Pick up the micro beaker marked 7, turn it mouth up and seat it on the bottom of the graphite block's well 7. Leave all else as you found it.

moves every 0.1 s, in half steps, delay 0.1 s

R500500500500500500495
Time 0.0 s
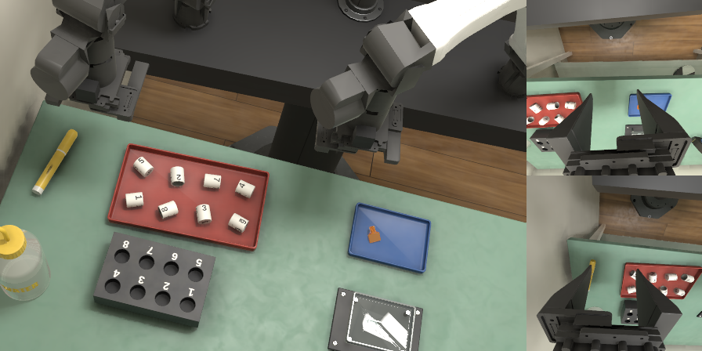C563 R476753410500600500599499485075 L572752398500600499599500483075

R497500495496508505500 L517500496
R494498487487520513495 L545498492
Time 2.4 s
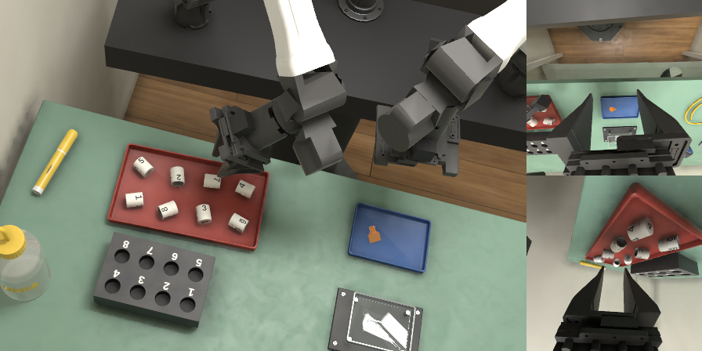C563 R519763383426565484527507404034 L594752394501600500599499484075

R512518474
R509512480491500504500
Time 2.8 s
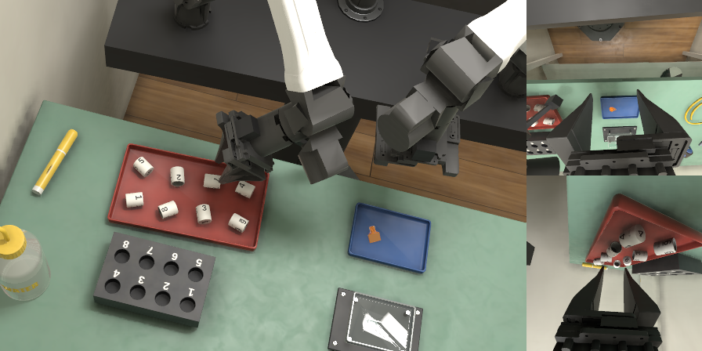C563 R520766382423563485522503403034 L594752394501600500599499484075

hold
R506502484
hold
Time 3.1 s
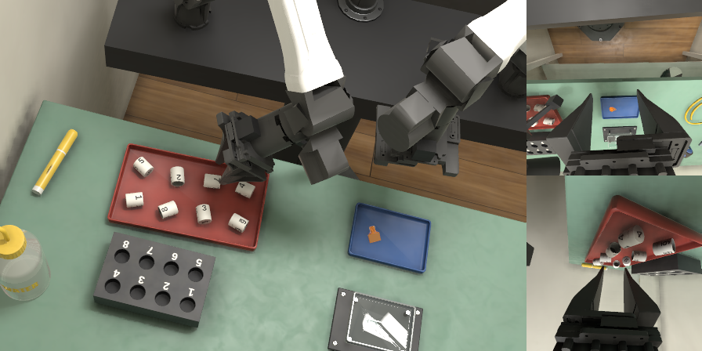C563 R520766382424563484522503403034 L594752394501600500599499484075

R506524487498494497500
R503558491503488491500
R501578497507486488500
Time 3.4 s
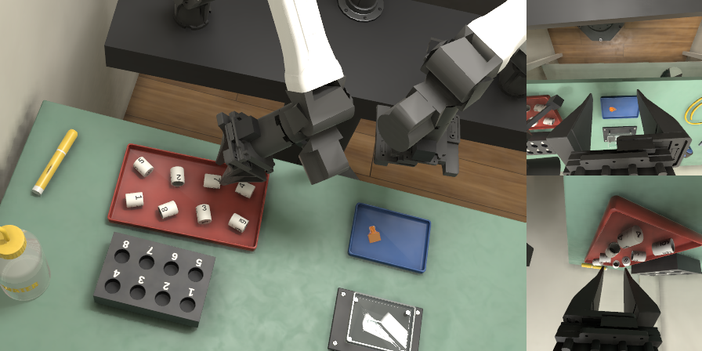C563 R521766381424563484522502403034 L594752394501600500599499484075

R492582510512490492500
R491566513511496495500
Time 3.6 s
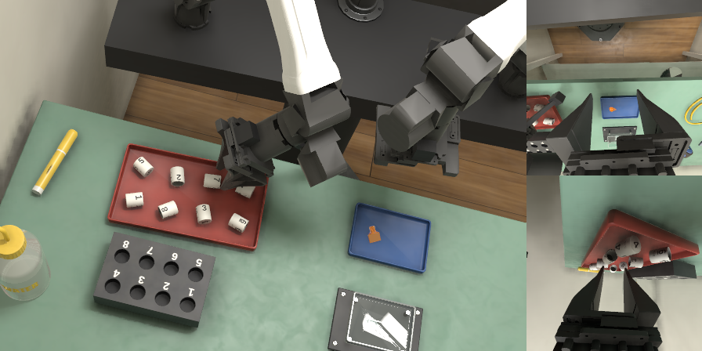C563 R520771382425564482526503403034 L594752394501600500599499484075

R495548508508500497500
R498536508
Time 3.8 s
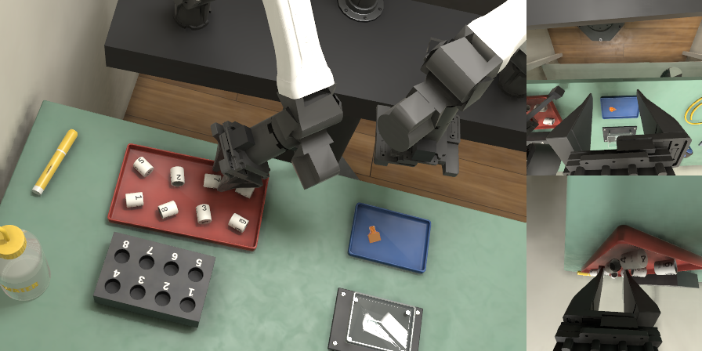C563 R519774382426565483527505404034 L594752394501600500599499484075

R496526512509500499500
hold
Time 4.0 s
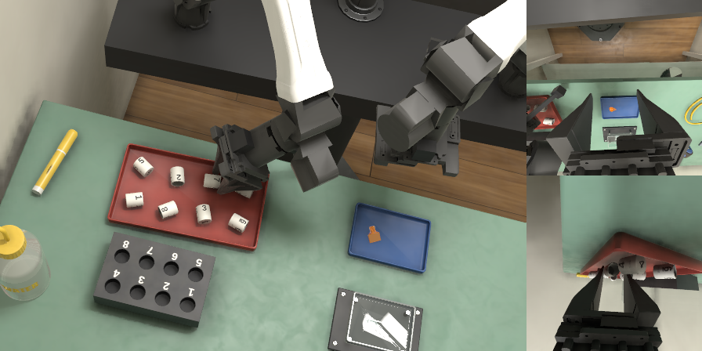C563 R520775382426565483527504404034 L594752394501600500599499484075

R496518512
hold
R496518512507500500488
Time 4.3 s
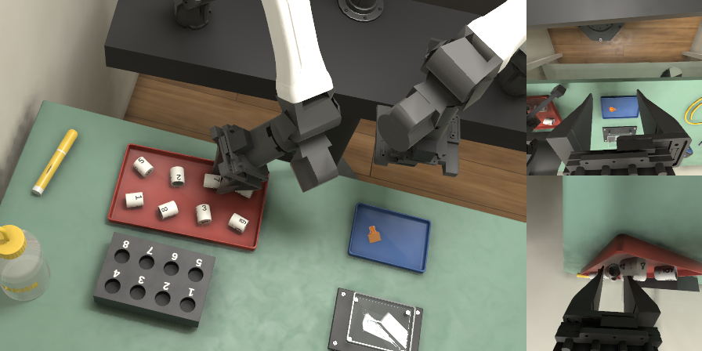C563 R519776382426565483527505404034 L594752394501600500599499484075

hold
hold
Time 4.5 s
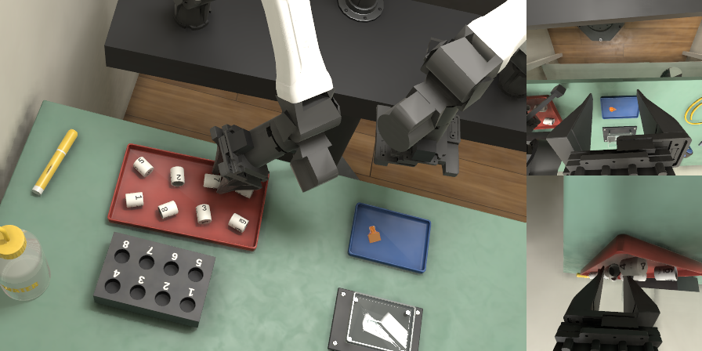C563 R519776382426565483527505404023 L594752394501600500599499484075

hold
hold
